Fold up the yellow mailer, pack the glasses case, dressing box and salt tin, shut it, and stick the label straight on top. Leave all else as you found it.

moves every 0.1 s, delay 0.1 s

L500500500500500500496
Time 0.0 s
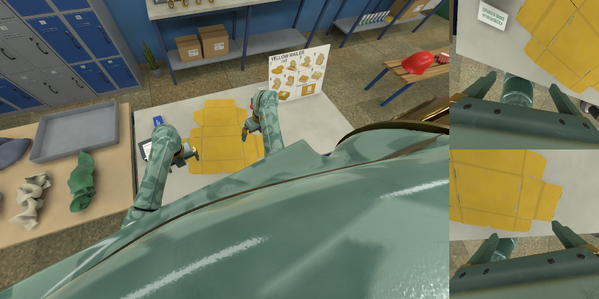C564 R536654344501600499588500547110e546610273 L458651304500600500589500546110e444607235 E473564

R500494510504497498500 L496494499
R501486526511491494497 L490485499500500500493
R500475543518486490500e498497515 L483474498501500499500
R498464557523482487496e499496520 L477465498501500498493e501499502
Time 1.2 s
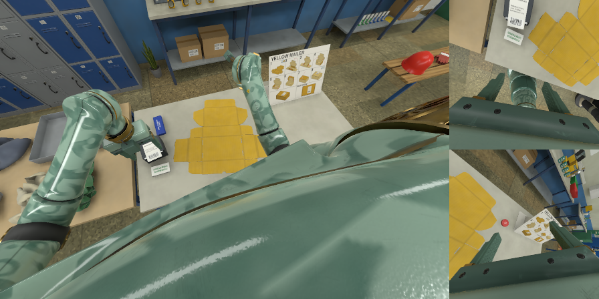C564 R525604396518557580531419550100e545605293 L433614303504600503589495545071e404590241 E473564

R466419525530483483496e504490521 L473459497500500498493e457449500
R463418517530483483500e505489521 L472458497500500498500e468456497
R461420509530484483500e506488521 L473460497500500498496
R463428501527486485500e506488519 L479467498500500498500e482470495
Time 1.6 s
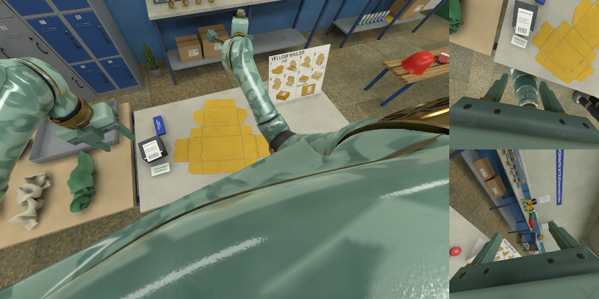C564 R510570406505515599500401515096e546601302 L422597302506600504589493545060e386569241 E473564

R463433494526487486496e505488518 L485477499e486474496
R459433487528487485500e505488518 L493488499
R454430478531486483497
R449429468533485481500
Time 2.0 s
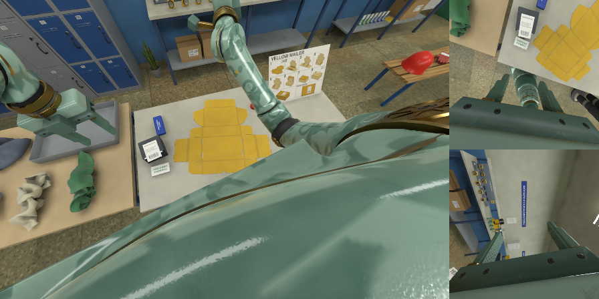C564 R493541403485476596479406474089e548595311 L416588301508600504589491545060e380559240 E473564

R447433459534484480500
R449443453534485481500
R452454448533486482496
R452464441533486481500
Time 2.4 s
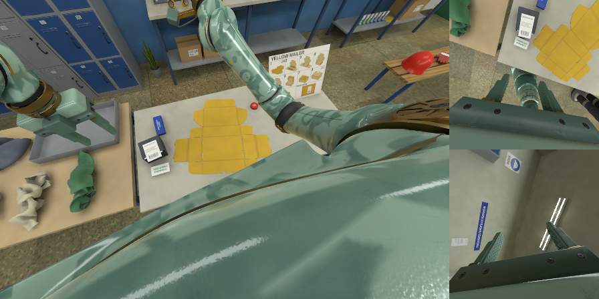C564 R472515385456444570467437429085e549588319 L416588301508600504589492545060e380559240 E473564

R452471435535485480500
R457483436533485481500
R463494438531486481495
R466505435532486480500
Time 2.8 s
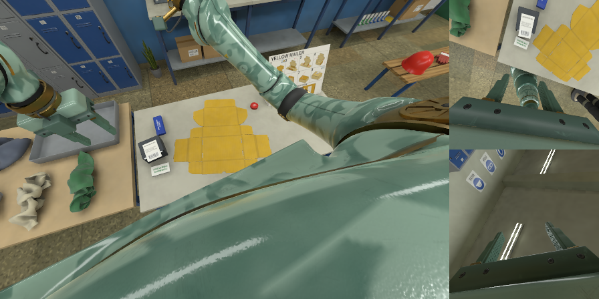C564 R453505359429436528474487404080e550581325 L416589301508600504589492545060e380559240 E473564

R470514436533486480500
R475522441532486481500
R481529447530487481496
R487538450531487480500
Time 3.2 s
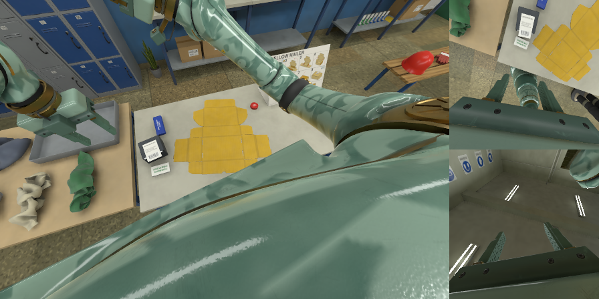C564 R442510337413451492492531405080e549577328 L416589301508600504589492545060e380559240 E473564

R493547454533487479497
R500555461533486478500
R506558469533486478500
R512557479531487479500
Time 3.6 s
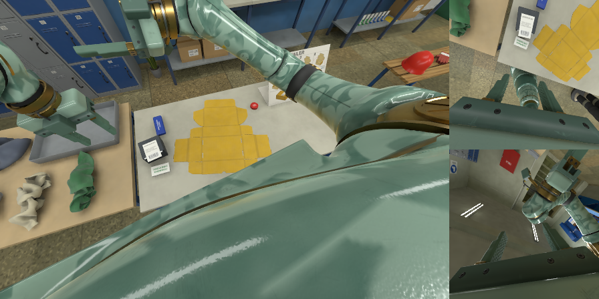C564 R439532316409495458527571435073e552570333 L416588301508600504589492545060e380559240 E473564

R518555488528489480496
R525557496529488478500
R532558503530487477497
R538556512530487476500
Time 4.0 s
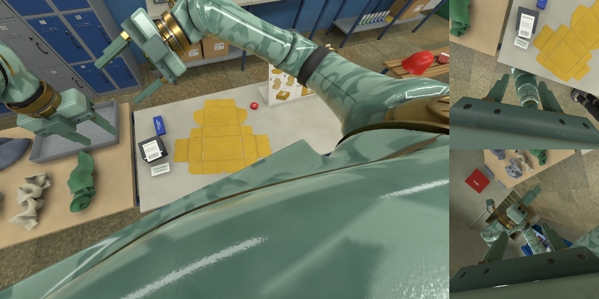C564 R447557312423542451558578476066e557561337 L416589301508600504589491545060e380559240 E473564

R543552519529488476500
R548547526528488475500
R554541533527487474495
R562535541528486472500
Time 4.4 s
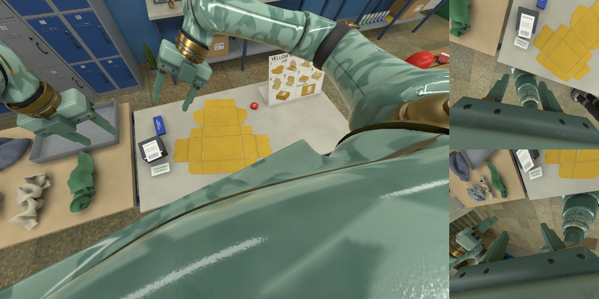C564 R466578322453582466582554518061e563550339 L416589301508600504589491545060e380559240 E473564

R562527543526487473500
R551516537521490478500
R535507525514493484500
R517502512
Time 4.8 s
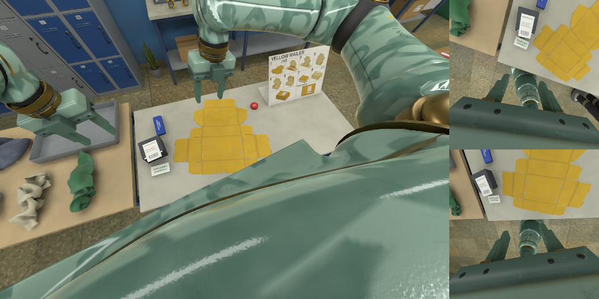C564 R489588338488599493589514544061e568541340 L416588301508600504589492545060e379559240 E473564

hold
hold
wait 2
R500499499501500500500
R500499498
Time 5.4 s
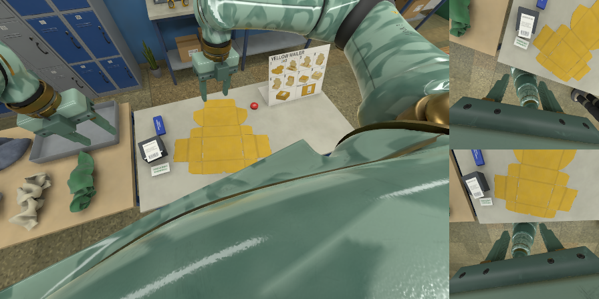C564 R492588340492600495588509546061e569539340 L416589301508600504589492545060e380559240 E473564

hold
hold
hold
B500497497
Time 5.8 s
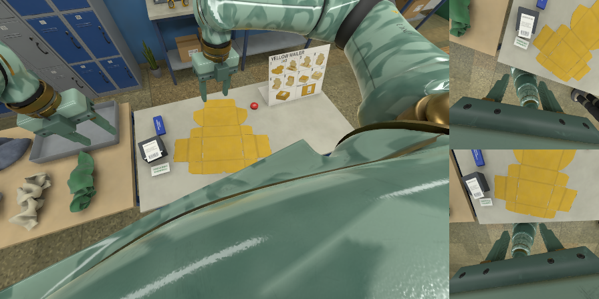C564 R492588340492600496588509546061e569539340 L416588301508600504589492545060e380559240 E473564

B499488490
R501500500 B497478482
B496468474
B495461468
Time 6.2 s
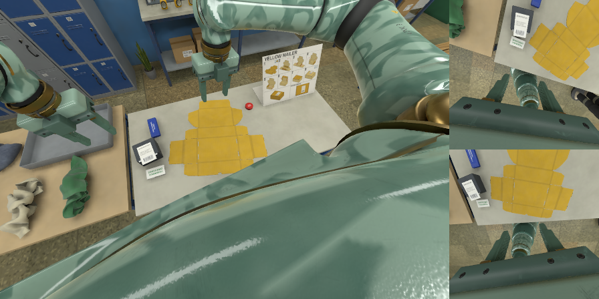C564 R492588340492600496588508546061e567539340 L417589301508600504589491545060e379559238 E473564

B494456463
B493455462
B493456463
B494459466
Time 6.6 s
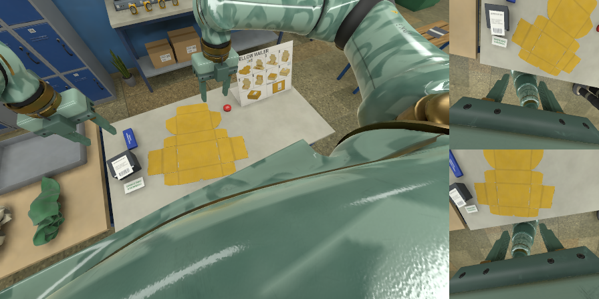C564 R492588340492600496588509546061e565539340 L416589301508600504589492545060e377559237 E473564

B495465470
B497473477
B498482485
hold
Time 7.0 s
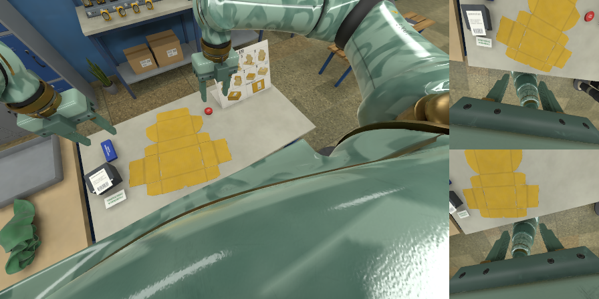C564 R491588340492600496588509546061e566539340 L416588301507600503589492545060e378559238 E473564

hold
B500500500
E510493
E535477
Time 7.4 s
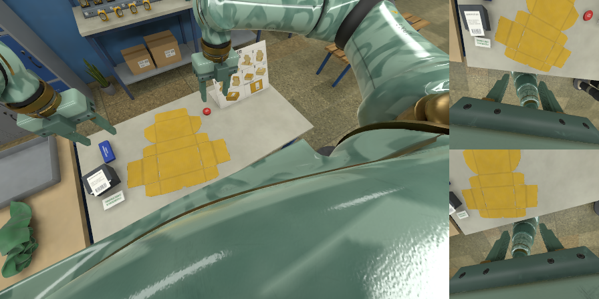C564 R492588340492600496588509546061e570539340 L417589301508600504589491545060e380559240 E473564

E568456
E595438
E605431
E594438
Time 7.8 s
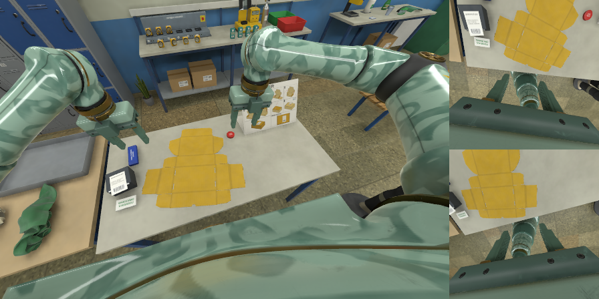C553 R521592335491600499598509520061e595542314 L438592319508600501598492519060e386562270 E489553

E565457
hold
hold
hold
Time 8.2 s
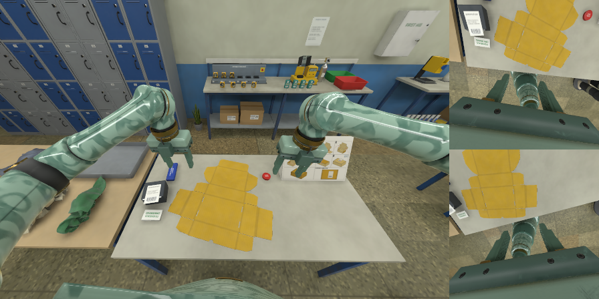C543 R549595323491600501599509492061e614546283 L465596330508600499599492492060e401566297 E505543

hold
hold
hold
hold
R500501499 L500501499e498497501
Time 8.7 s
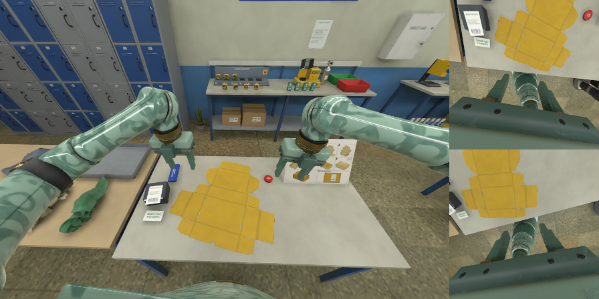C542 R550596323491600501599509491061e615546282 L466596330508600499599492491060e402566298 E505543

R500505500 L500505499e494494501
R500509500e501503500 L500509500e493494502
R500513500e501505501 L500513500e494498502
R500517499e501511501 L500517500e494503502
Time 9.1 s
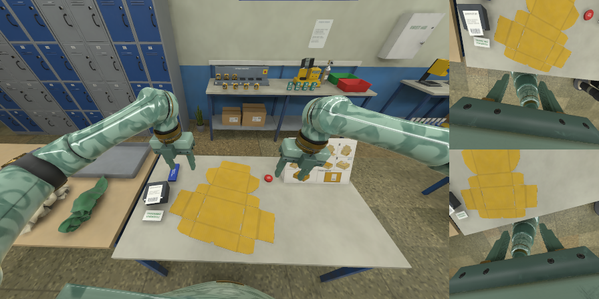C542 R550596322491600501599509492061e615545282 L466596330508600499599492491060e400563299 E505543

R500521499e501516501 L500521500e495507502
R500524500e501518501 L500524500e496510502
R500525500e501519501 L500525500e496513501
R500523500e501519501 L500522499e497513502
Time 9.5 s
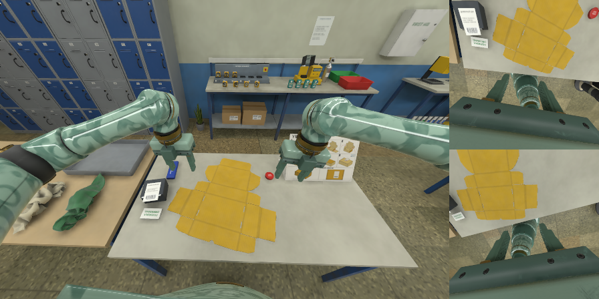C542 R550597322491600501599509491061e616543281 L466597330508600499599492491060e398557299 E505543

R500521499e501519501 L500521499e498514502
R500520499e501518501 L500519499e498515502
R500520500e501518502 L500519500e498515502
R500521500e501519502 L500521500e498515503
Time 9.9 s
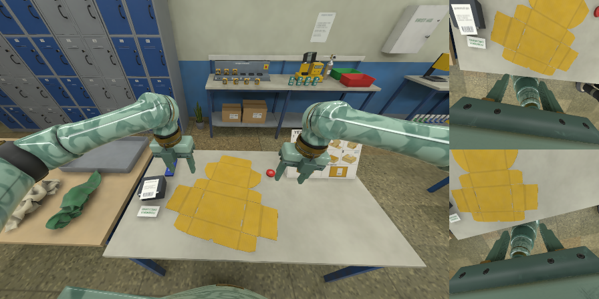C542 R550598321491600501599509492061e616543281 L466598328508600499599492491060e397555298 E505543

R499522500e501520502 L499523500e498517503
R500522499e501521502 L500522500e498518503
R500522499e501521502 L500523499e499519503
R500521499e501520502 L500521499e499517503
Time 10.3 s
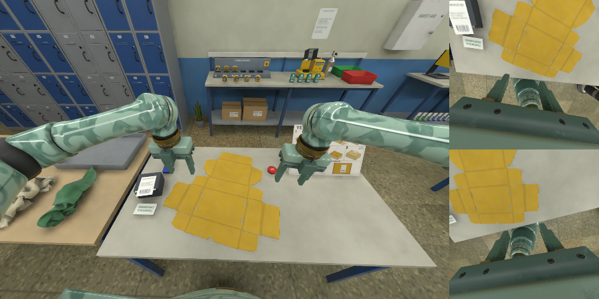C542 R550598319491600501599509491061e616541280 L465598327508600499599492491060e395552297 E505543

R500520500e501519503 L500520499e499516503
R500519500e501519503 L500519500e499516504
R500521500e502521503 L500521500499500500500e499518504
R500522500e502521503 L500522500e499519504
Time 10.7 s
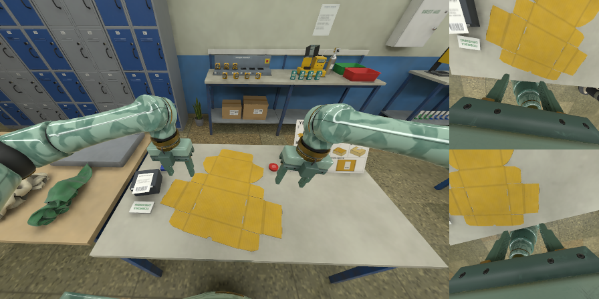C542 R549597317491600501599509492061e617541279 L465598325508600499599492491060e395550297 E505543

R500523499e502521503 L500523500e498519504
R500523499499500500500e502522503 L500523499e498519504
R500522500e502521504 L500522499e498519504
R500521500e502521504 L500521500e498519504
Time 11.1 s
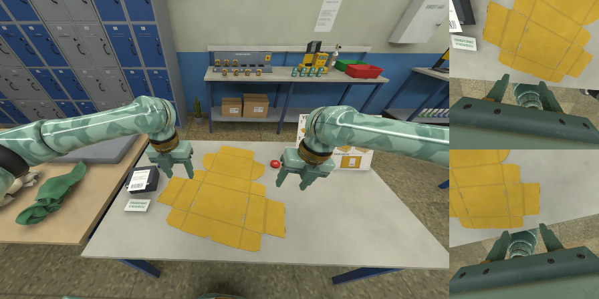C542 R549597314491600501599509491061e617540278 L465598322508600498599492491060e394549296 E505543

R500522499e502521503 L500522500e498519504
R500520499e502519503 L500520499e498517504
R500520500e502518504 L500520499e498517504
R500520500e502519504 L500519500e498517504
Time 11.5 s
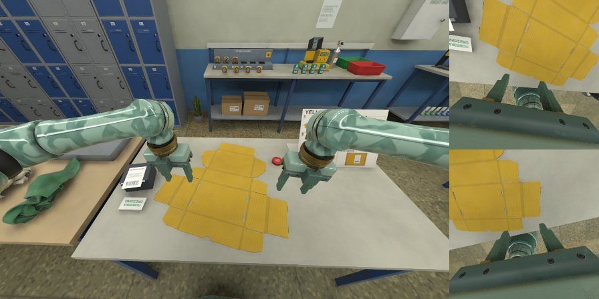C542 R549598311491600500599509491061e618540276 L465598319508600498599492491060e393548295 E505543

R500520499e502519504 L500519500e498517504
R500517499e503517504 L500518499e498515504
R500518499e503518504 L500519499e498515505
R500519499e503518504 L500519499e498516505
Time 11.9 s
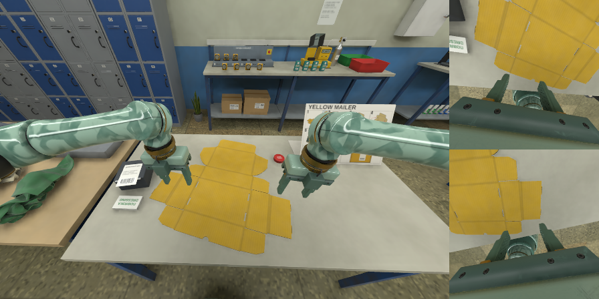C542 R549597308491600500599509492061e618539275 L465597316508600498599492491060e392546293 E505543

R500516500e503516504 L500516499e498514505
R499511499501500500500e502512504 L500511499e498510504
R499506499e501507502 L500506499501500500500e499505503
Re501501501 Le499500501
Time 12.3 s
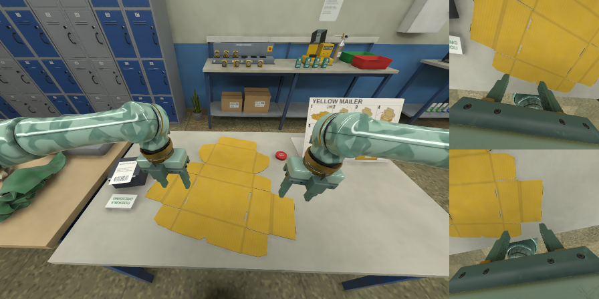C542 R548595305491600501599509491061e619537273 L464596313508600498599492491060e391543292 E505543

hold
hold
hold
R500507507500501500500 L498507510500501500500
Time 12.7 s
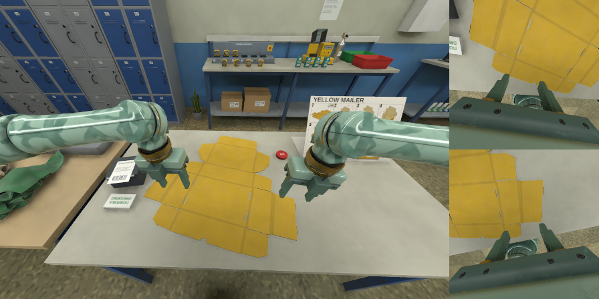C542 R548594304491600501599509492061e619536273 L464595312508600499599492491060e390542292 E505543

R499514515500502500500 L497513521500502500500
R497521524499503500500 L496520533500503500500
R496524531500504500500 L496523541500504500500
R496526533500505500500 L495526545500504500500
